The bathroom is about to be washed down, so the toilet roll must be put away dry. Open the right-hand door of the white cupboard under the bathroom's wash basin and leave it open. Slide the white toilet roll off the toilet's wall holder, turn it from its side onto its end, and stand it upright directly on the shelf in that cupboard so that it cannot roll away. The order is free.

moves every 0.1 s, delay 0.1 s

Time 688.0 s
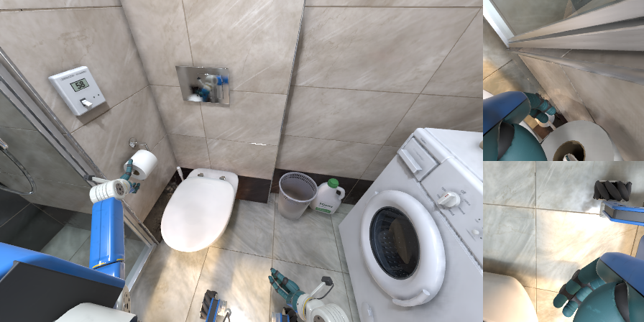C543 R530681298435516574508599485029t515525624i521569625m504569625e583618193 L381636386496504600525403505096t515529613i521378613m504378615e423625264 E510543

L503498514e510498517
L503498513e507498515
L502498511
L502499506
L501498502
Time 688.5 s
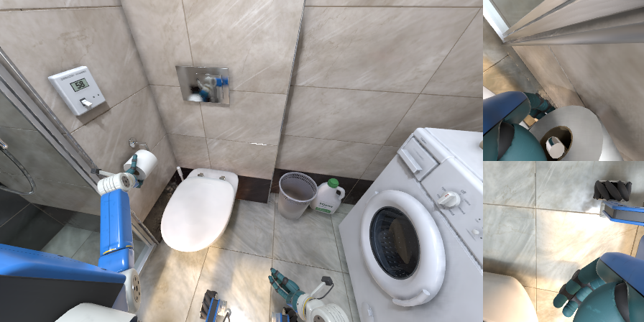C543 R530681298435516574508599485029t515525624i521569625m504569625e583618193 L382636393496504600525403505096t515529613i521378613m504378615e426624272 E510543

hold
Lt500496502i500504503m500505503
Lt500496503m500505504
Lt500498502i500504504m500505504
Lt500504497i500504503m500505503
Lt500505497i500506504m500505504
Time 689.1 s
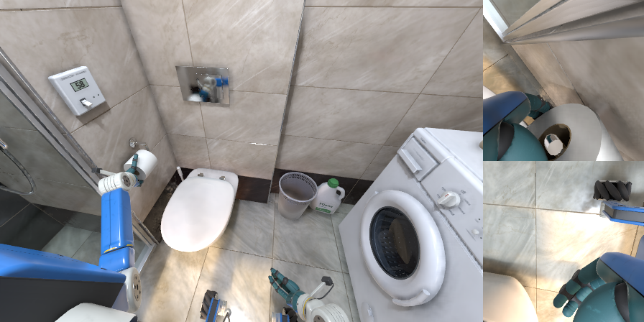C543 R530681298435516574508599485029t515525624i521569625m504569625e583618193 L382636393496504600525403505096t515526615i521382617m504382619e426623273 E510543

Li500507504m500505503
Lt500501499i500501500m500505503
Lm500506503
Lm500505502
Lm500505502
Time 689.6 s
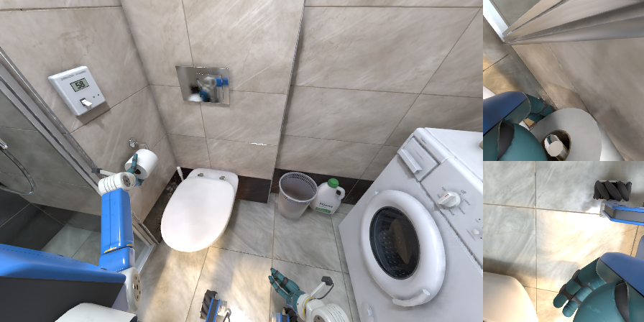C543 R530681298435516574508599485029t515525624i521569625m504569625e583618193 L382636393496504600525403505096t515531612i521387619m504390624e426623273 E510543

Li500499500m500505501
hold
Lt500494503i500504501m500502500
Lt500486507i500510503m500505500
Lt500481509i500514504m500508501
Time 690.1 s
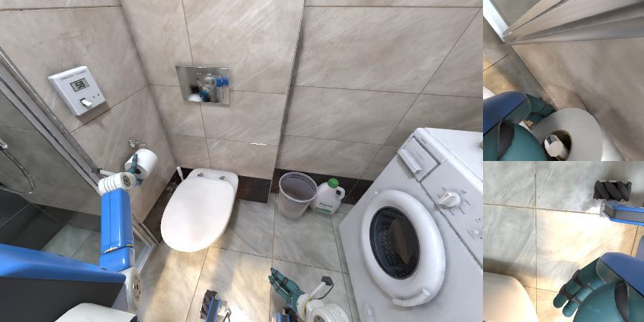C543 R530681298435516574508599485029t515525624i521569625m504569625e584618193 L382636393496504600525403505096t515530612i521386619m504395625e426623273 E510543

Li500511503m500510501
Lt500486504i499513505m500514501
Lt500485504i499517506m501520499
Lt499482504
Li499518504
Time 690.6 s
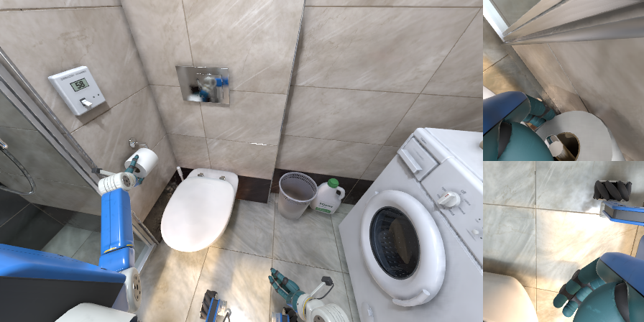C543 R530681298435516574508599485029t515525624i521569625m504569625e584618193 L382636393496504600525403505096t516513621i521397624m503402626e426623273 E510543

Li499519504
L500497499t497486502
L500491498
L500484497
L499484492
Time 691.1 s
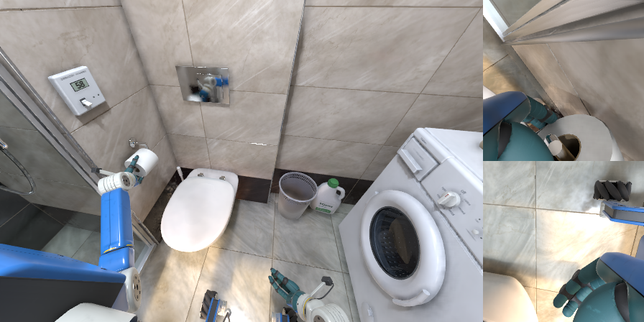C543 R530681298435516574508599485029t515525624i521569625m504569625e584618193 L382635393496504600525403505090t515508623i521401626m504406626e426623273 E510543

L498489487
L497494478
L495496471
L493497464e496506469
L492497459e496505464
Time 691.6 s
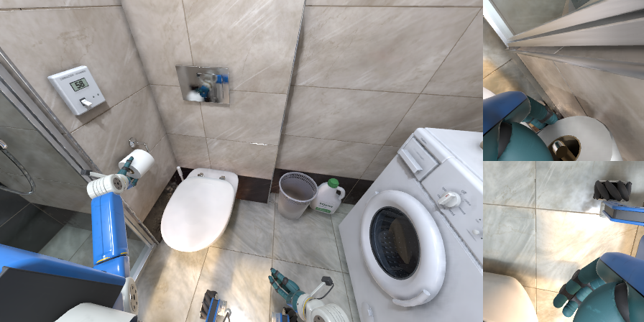C543 R530681298435516574508599485029t515525624i521569625m504569625e584618193 L381631384496504600525403505088t514508623i521403627m504407626e426625266 E510543

L492498456e498504461
L492499454e499503460
L492499453
L494499455500502502500
L506503468496507511500t501488501i500511502m500511500
